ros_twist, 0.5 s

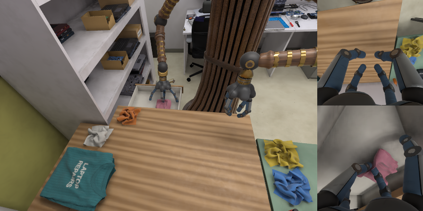R 430 -209 709, 28 21 -94, 75 57 35, 0, tips 0 -6 179, 116 0 177, 1 14 179, -116 0 177. L 391 353 988, 18 10 -98, -95 27 -14, 44, tips 0 32 179, 32 0 179, 0 -32 179, -32 0 179. Base. Camera 1010 542 1699, -38 -55 -74, -74 66 -11

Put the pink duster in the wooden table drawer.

right_twist: {linear: {x: -0.001, y: -0.002, z: -0.004}, angular: {x: -0.01, y: 0.01, z: 0.00}}
right_gripper: {position: 0.000}
right_thumb: {thumb_x: 0.000, thumb_y: 0.000, thumb_z: 0.000}
right_index: {index_x: -0.017, index_y: 0.000, index_z: 0.004}
right_middle: {middle_x: 0.000, middle_y: 0.000, middle_z: 0.000}
right_ring: {ring_x: 0.013, ring_y: 0.000, ring_z: 0.003}
left_twist: {linear: {x: 0.000, y: 0.000, z: 0.000}, angular: {x: 0.00, y: 0.00, z: 0.00}}
left_gripper: {position: 0.045}
left_thumb: {thumb_x: 0.000, thumb_y: 0.000, thumb_z: 0.000}
left_index: {index_x: 0.000, index_y: 0.000, index_z: 0.000}
left_middle: {middle_x: 0.000, middle_y: 0.000, middle_z: 0.000}
left_ring: {ring_x: 0.000, ring_y: 0.000, ring_z: 0.000}
cmd_vel: {linear: {x: 0.000, y: 0.000}, angular: {z: 0.000}}
